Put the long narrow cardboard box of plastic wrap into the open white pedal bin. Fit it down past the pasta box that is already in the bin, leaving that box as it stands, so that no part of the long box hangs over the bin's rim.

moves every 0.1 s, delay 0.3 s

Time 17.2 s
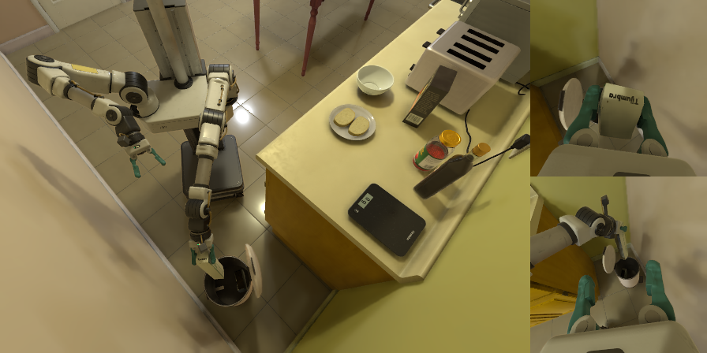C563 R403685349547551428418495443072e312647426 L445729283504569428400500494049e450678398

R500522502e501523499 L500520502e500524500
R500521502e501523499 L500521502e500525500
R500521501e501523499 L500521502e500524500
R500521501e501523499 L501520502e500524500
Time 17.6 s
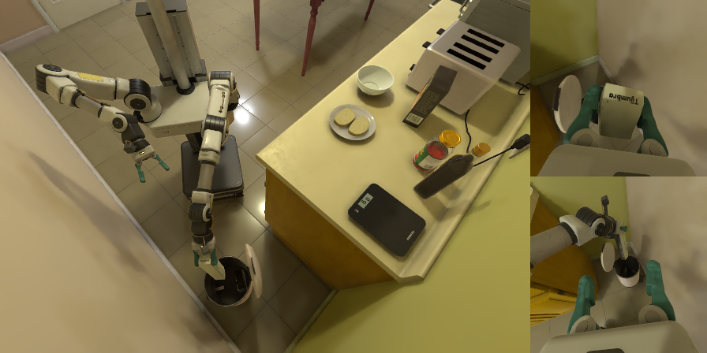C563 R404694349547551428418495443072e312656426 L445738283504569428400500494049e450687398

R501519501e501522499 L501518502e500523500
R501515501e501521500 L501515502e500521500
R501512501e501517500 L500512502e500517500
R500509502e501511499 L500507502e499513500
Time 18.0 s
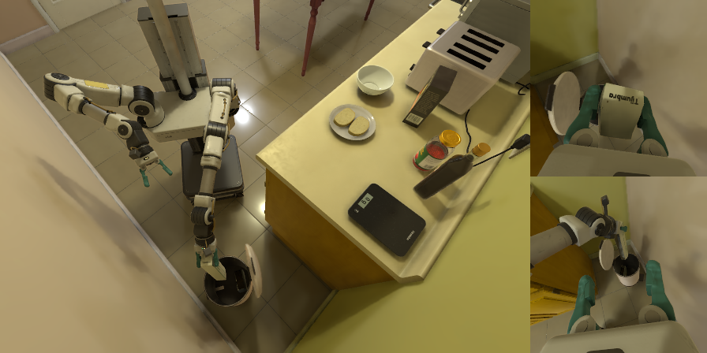C563 R403702349547551428418495443072e312665426 L445747283504569428400500494049e450696398

R500505502e500505499 L500503502e499508500
hold
hold
hold
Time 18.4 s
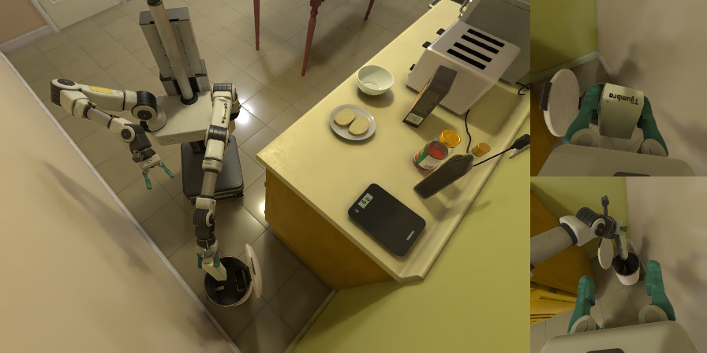C563 R404707349547551428418495443072e312672426 L445752283504569428400500494049e450702398

hold
R501500501
R501502501 L501501501
R500505501e501505498 L501504501e500510499
R500508501e500510499 L500508502e500513500
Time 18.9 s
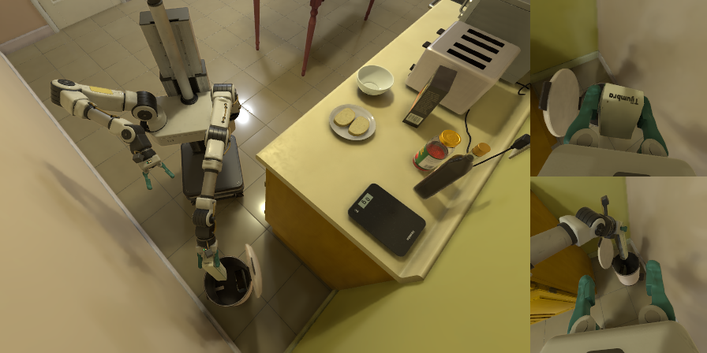C563 R403707349547551428418495443072e312672426 L445752283504569428400500494049e450702398

R500512501e501514499 L500511502e500515500
R501515501e501516499 L501514502e499518500
R501518501e501519499 L501517501e499522500
R500522501e500523499 L500521502e500525500
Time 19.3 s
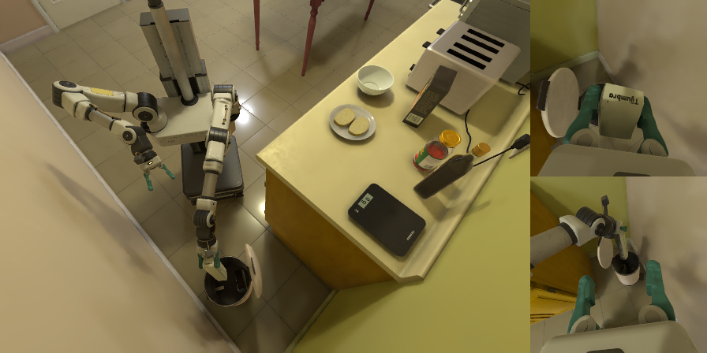C563 R404710349547551428418495443072e312674426 L445755283504569428400500494049e450705398

R500525501e500525498 L500524502e500527500
R500528502e500526498 L500527502e500529499
R501529502e500525497 L501528501e499530499
R500526501e500524498 L501525502e499528499
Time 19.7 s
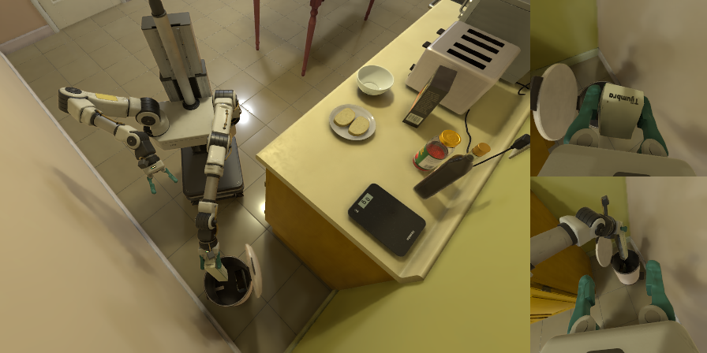C563 R404718349547551428418495443072e312682426 L445763283504569428400500494049e450712398

R500524501e501524498 L500524502e499526500
R500523501e501524499 L500522502e500526500
R501523501e501524499 L500522502e500526500
R501522501e501524499 L501522501e500526500
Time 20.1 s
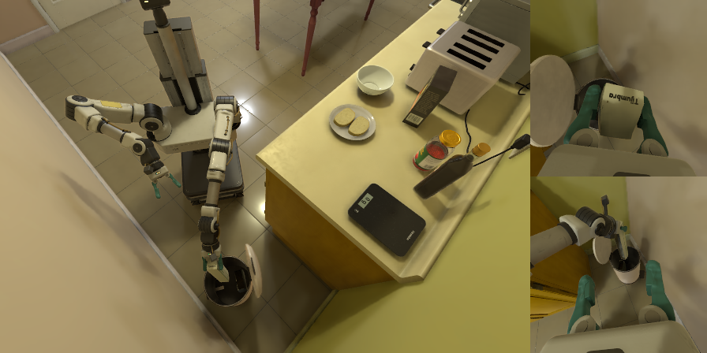C563 R404729349547551428418495443072e312692426 L445774283504569428400500494049e450722398

R500523501e500524499 L500523502e500526500
R500524501e500524499 L500523502e500526500
R500524501e500524499 L500523502e500526500
R501522501e501524499 L501521501e499526500
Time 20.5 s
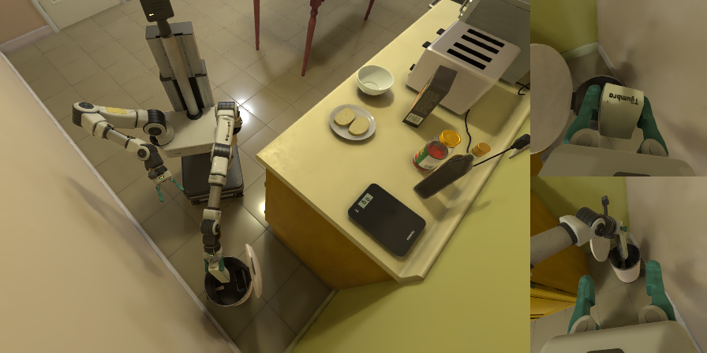C563 R404739349547551428418495443072e312701426 L445784283504569428400500494049e450732398

R500522501e500524499 L501522501e499526500
R500522501e500523499 L500521501e500525500
R500522501e500522499 L500521502e500524500
R501523501e501523499 L500522502e500525500
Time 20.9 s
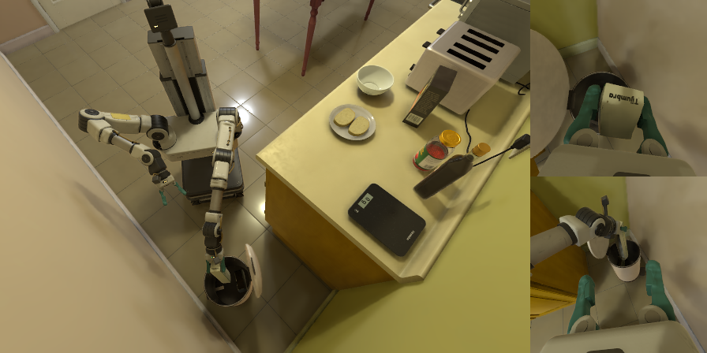C563 R404748349547551428418495443072e312711426 L445793283504569428400500494049e450742398

R501523501e501524499 L500522502e500525500
R500524501e500525499 L500523501e500527500
R500522501e500524499 L501521501e500525500
R500523501e500523499 L501522501e500526500
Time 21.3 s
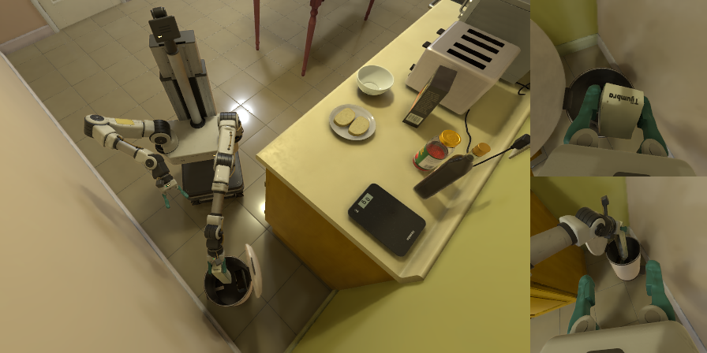C563 R404758349547551428418495443072e312720426 L445803283504569428400500494049e450751398

R501522501e501523499 L500521501e499525500
R500523501e501524499 L500522502e499525500
R500524501e500525499 L500523502e500526500
R500523501e500524499 L500523501e500526500
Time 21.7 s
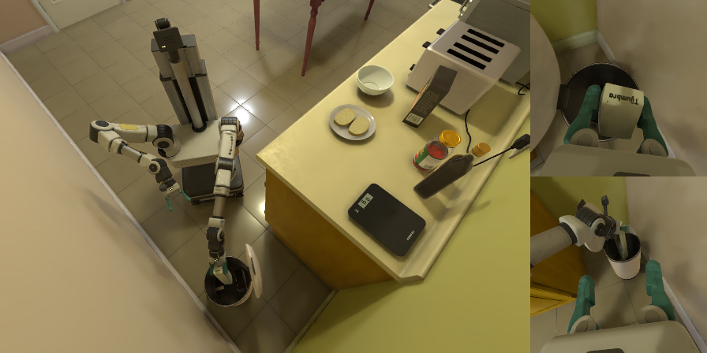C563 R404767349547551428418495443072e312729426 L445812283504569428400500494049e450760398

R501522501e501523499 L500521501e500525500
R500523501e501524499 L500523501e500526500
R500523501e500524499 L501522501e500525500
R500522501e500523499 L501522501e500524500
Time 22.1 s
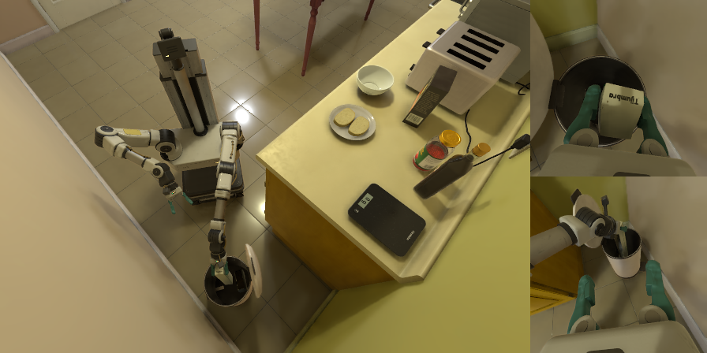C563 R404776349547551428418495443072e312739426 L445821283504569428400500494049e450770398

R501521501e501522499 L500520501e500523500
R501522501e501522499 L500521502e500524500
R500523501e501523499 L500522501e500525500
R500523501e500523499 L501522501e500525500
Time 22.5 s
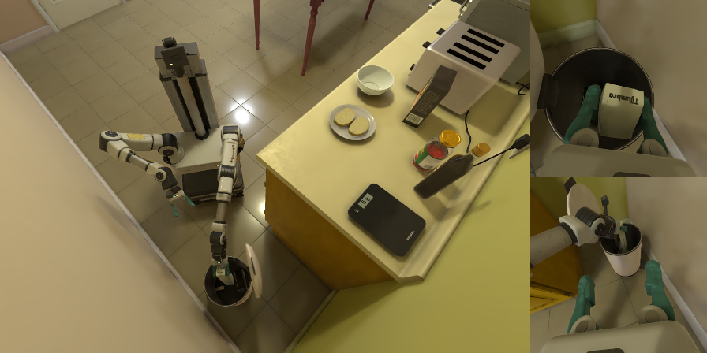C563 R404786349547551428418495443072e312748426 L445831283504569428400500494049e450779398

R500521501e500523499 L500521501e499524500
R500521501e501523499 L500520501e499523500
R500521500e501523499 L500520501e500524500
R500520500e501523499 L500519501e500523500
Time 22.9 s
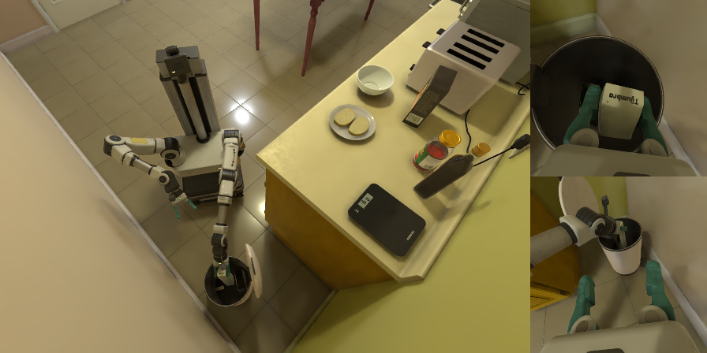C563 R404795350547551428418495443072e312757426 L445840283504569428400500494049e450788398

R500518501e501522500 L500517501e500522500
R500514501e501519501 L500513501e500518500
R500510501e501514500 L501509501e500514500
R501506501e501508499 L501505501e500510500
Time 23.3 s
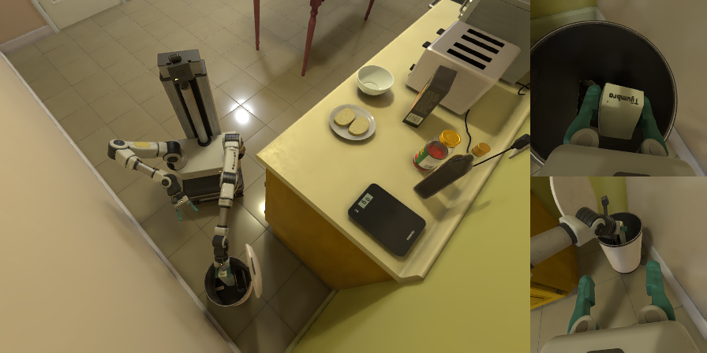C563 R404803349547551428418495443072e312766426 L445848283504569428400500494049e450797398

R501503501 L500502501
hold
hold
hold
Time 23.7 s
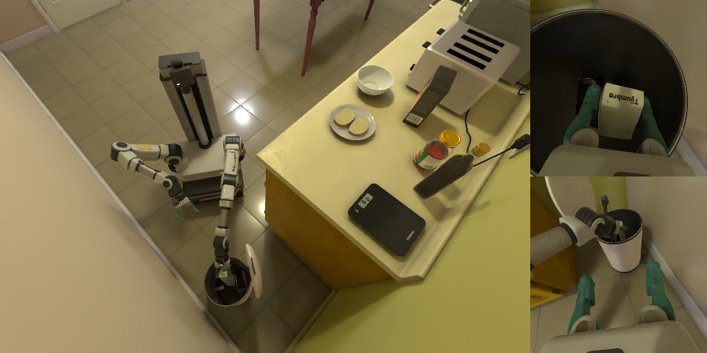C563 R404807350547551428418495443072e312772426 L445852283504569428400500494049e450803398

L501504502501498501500
L501510503502497502500
L500515504502496502500
L500516504502496502500
L500514503
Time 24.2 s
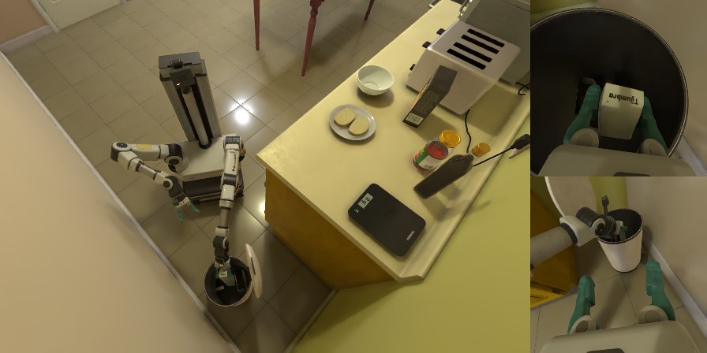C563 R404807350547551428418495443072e312772426 L445853283504570428400499493049e450803398

L501511502501499501500
L500508502
L500504501
L500502501
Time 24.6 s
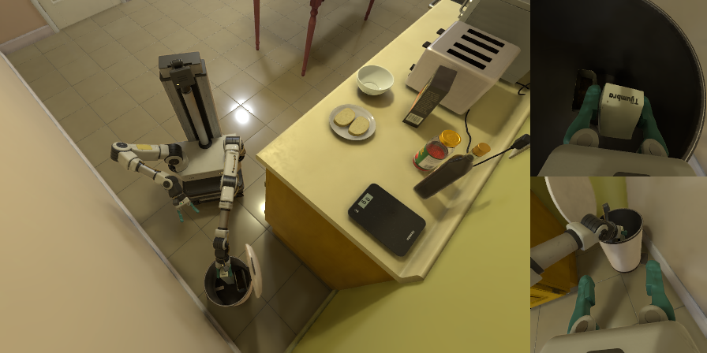C563 R404807350547551428418495443072e312772426 L445859285506572431401497488049e449807397

hold
hold
L501500501500500500511
hold
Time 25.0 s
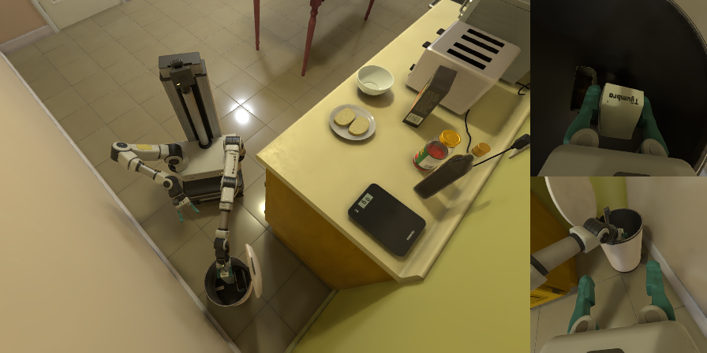C563 R404807350547551428418495443072e312772426 L445862285506572431401497488049e449809397

hold
hold
hold
hold
L500496501
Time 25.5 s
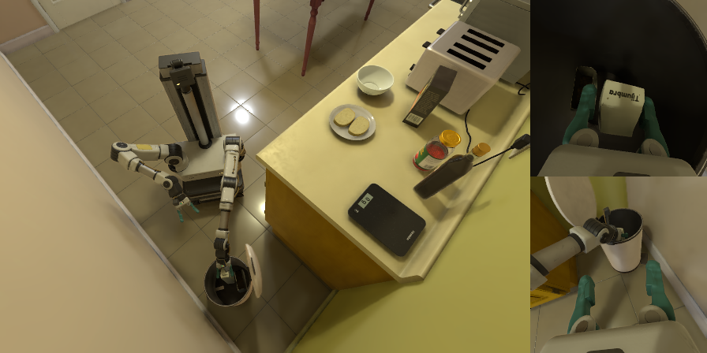C563 R404808350547551428418495443072e312772426 L445862285506572431401497488060e449809397

L500490501
L500482503
L499475506
L499466510
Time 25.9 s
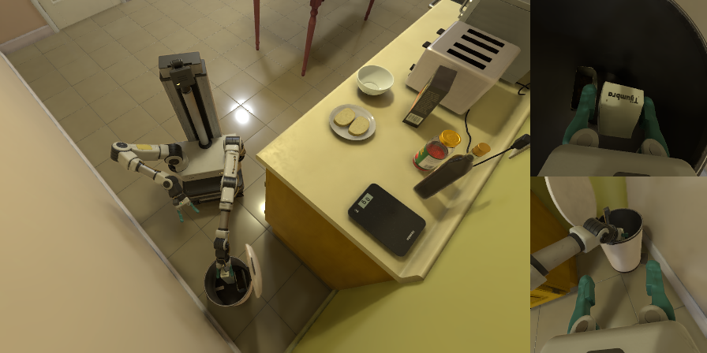C563 R404808350547551428418495443072e312772426 L445861285506572431401497488060e449809397

L498457513
L498449516500500500512
L498443518
L498443517
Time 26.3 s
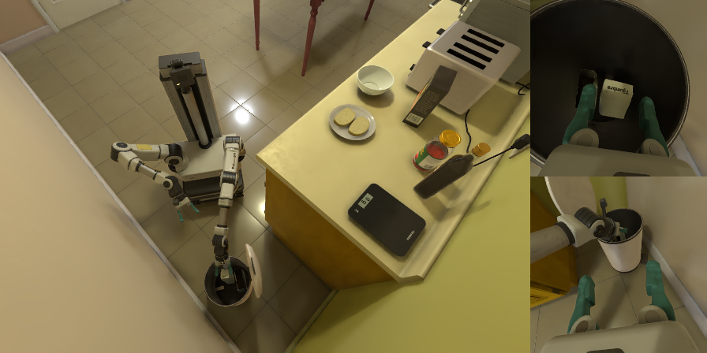C563 R404808350547551428418495443072e312772426 L445851287506572431401497488060e450798399

L498448515
L499458512
L499468509
L499481506
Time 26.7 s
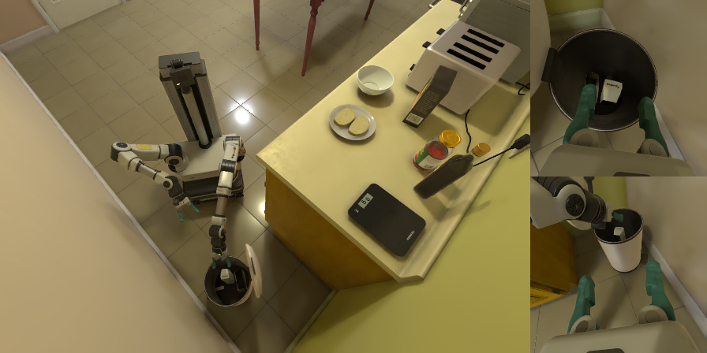C563 R404807350547551428418495443072e312772426 L444830294506572430401497488060e451779405

hold
hold
hold
hold
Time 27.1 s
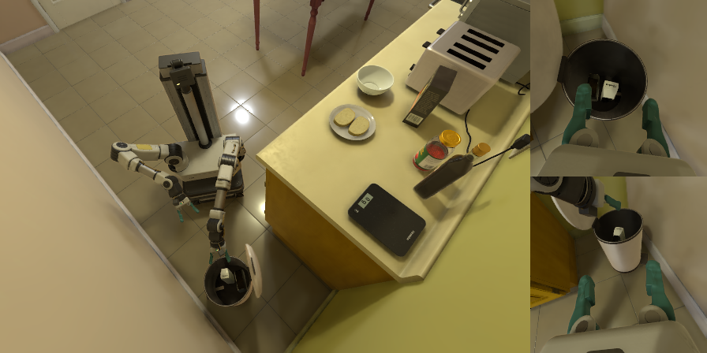C563 R404807350547551428418495443072e312772426 L443819297506572431401497488072e452772410

hold
hold
L500498500
L500498499
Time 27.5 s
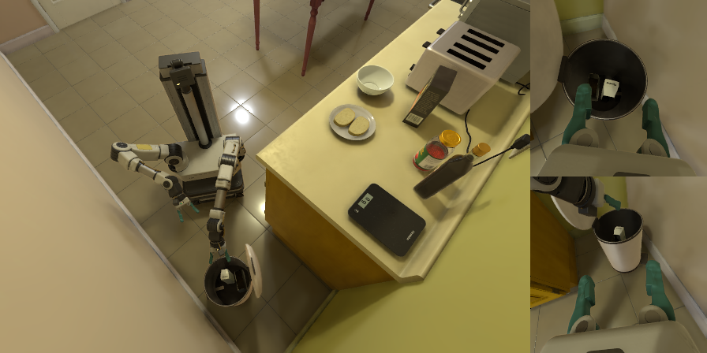C563 R404808350547551428418495443072e312772426 L443819297506572431401497488072e452772410

L500499499
hold
hold
hold
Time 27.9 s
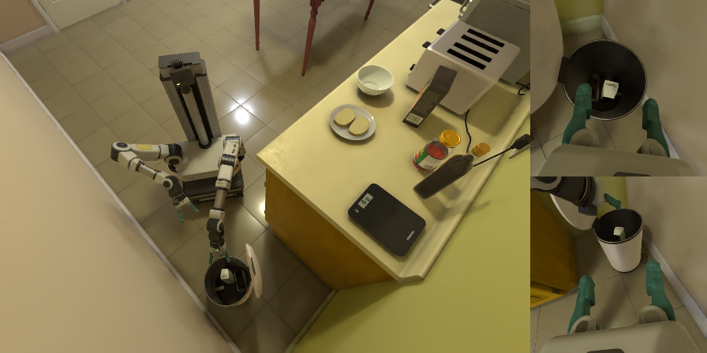C563 R404808350547551428418495443072e312772426 L443819296506572431401497488072e452772410

hold
hold
hold
hold
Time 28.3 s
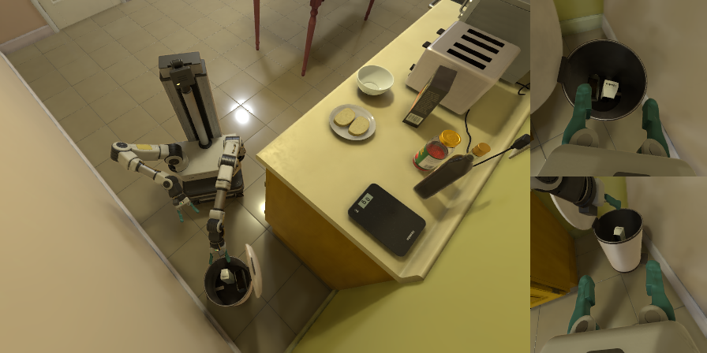C563 R404808350547551428418495443072e312772426 L443819296506572431401497488072e451773409

hold
hold
hold
hold
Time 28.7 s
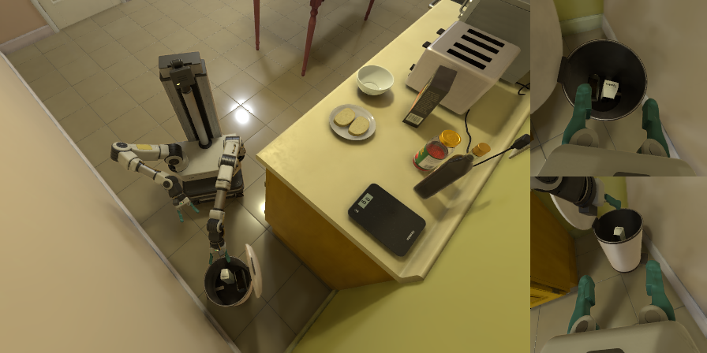C563 R404808350547551428418495443072e312772426 L443819296506572431401497488072e451772409

hold
hold
hold
hold
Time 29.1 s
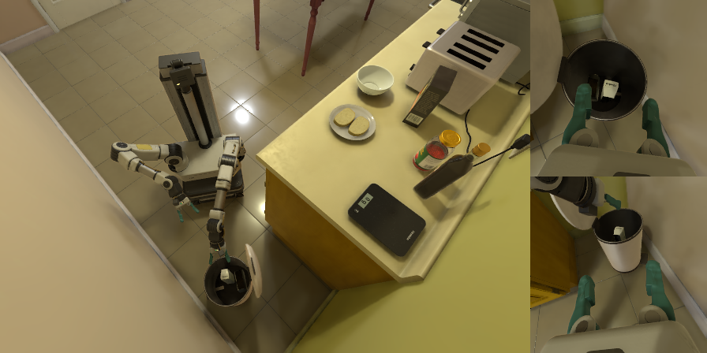C563 R404808350547551428418495443072e312772426 L443819296506572431401497488072e451772409

done
